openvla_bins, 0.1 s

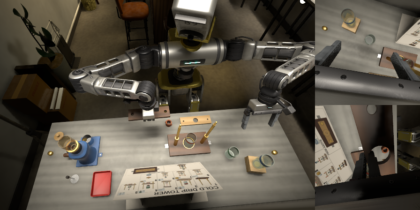R -39 58 739, 1 52 86, -10 -85 51, 7. L 432 84 673, 6 83 56, -100 9 -3, 110. Base. Camera 1705, -2 -52 -86

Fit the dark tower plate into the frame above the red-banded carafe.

143 125 117 128 128 128 0 128 128 128 128 128 128 255 128 128 128
